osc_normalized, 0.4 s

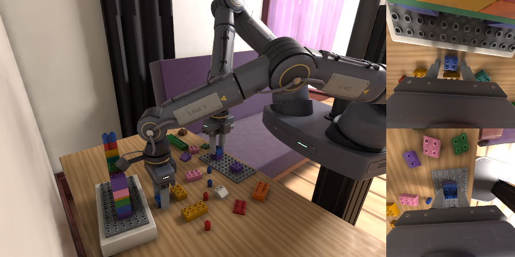R 418 -84 46, 0 0 -100, -94 -33 0, 31. L 655 69 20, 0 0 -100, 15 -99 0, 50. Base. Camera 721 558 455, -29 -86 -42, -95 32 -1

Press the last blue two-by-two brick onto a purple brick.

[0.001, 0.002, -0.054, 0.000, 0.000, 0.000, 1.00, -0.001, -0.002, -0.010, -0.006, 0.000, 0.000, 0.83, 0.000, 0.000, 0.000]
